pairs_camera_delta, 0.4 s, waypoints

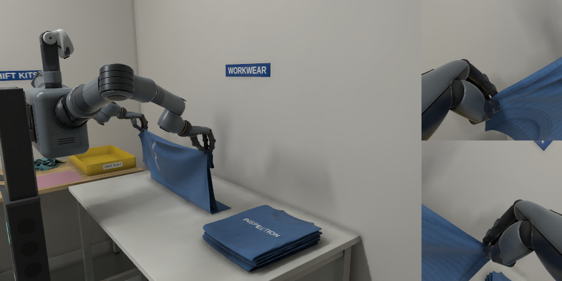R -18 35 1422, 35 84 41, 74 -52 42, 3, tips 15 32 124, 24 50 125, 6 53 127, -13 48 121. L -374 -59 1923, 34 85 41, -74 51 -44, 1, tips 19 -41 121, 25 -59 125, 6 -58 125, -13 -51 121. Base. Camera 1405, -3 -98 -20

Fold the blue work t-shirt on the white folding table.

R: position x=-37 y=+51 z=-15 rotation rx=-0.2 ry=+0.0 rz=+0.0 grip=-3 thumb thumb_x=+6 thumb_y=+32 thumb_z=-14 index index_x=-2 index_y=-20 index_z=-10 middle middle_x=+0 middle_y=-13 middle_z=-7 ring ring_x=+0 ring_y=+0 ring_z=+0 | L: position x=-37 y=+51 z=-16 rotation rx=+0.2 ry=+0.2 rz=-0.4 grip=-1 thumb thumb_x=+2 thumb_y=-22 thumb_z=-10 index index_x=-2 index_y=+19 index_z=-8 middle middle_x=+0 middle_y=+10 middle_z=-5 ring ring_x=+0 ring_y=+0 ring_z=+0
